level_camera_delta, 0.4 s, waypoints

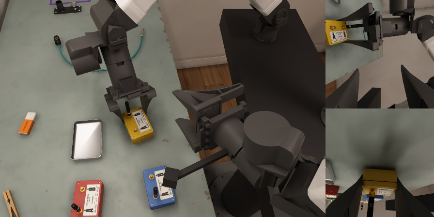R -68 539 339, 25 78 -57, 92 -2 38, 55. L 37 405 270, -45 22 86, -12 -97 19, 75. Camera 559, 1 83 56, 100 -1 0

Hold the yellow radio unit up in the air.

R503415512490498509490 L500512506494505515500
